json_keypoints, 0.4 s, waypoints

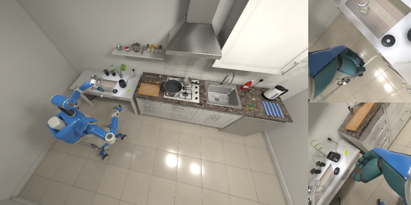R 498 -158 250, 17 95 -28, 81 -29 -51, 26, tips 15 26 125, 24 67 126, 6 68 125. L 540 220 274, 35 -57 -74, 33 -66 67, 0, tips 16 -40 124, 24 -54 125, 8 -52 126. Base. Camera 276 -1089 1569, 40 35 -85, 64 -77 -2
{"right": {"points": [477.7, -271.6, 283.6, 478.9, -151.4, 261.6, 516.5, -165.0, 238.2], "thumb": [15.4, 26.0, 124.7], "index": [23.5, 67.1, 125.7], "middle": [6.3, 67.6, 125.3]}, "left": {"points": [497.4, 288.6, 362.4, 543.2, 213.2, 280.5, 536.6, 226.5, 267.0], "thumb": [16.0, -40.5, 124.0], "index": [24.1, -53.6, 125.2], "middle": [8.4, -52.2, 125.5]}, "base": [0.0, 0.0, 0.000]}

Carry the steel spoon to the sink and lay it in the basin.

{"right": {"points": [477.5, -270.7, 284.1, 478.6, -150.5, 261.9, 516.5, -164.2, 238.4], "thumb": [15.6, 25.9, 124.9], "index": [23.5, 67.3, 125.8], "middle": [6.3, 67.8, 125.4]}, "left": {"points": [497.2, 289.9, 362.3, 543.0, 214.1, 280.6, 536.4, 227.3, 267.1], "thumb": [17.7, -59.5, 115.9], "index": [22.6, -46.3, 122.1], "middle": [5.4, -39.1, 118.5]}, "base": [-37.5, -78.0, -0.055]}
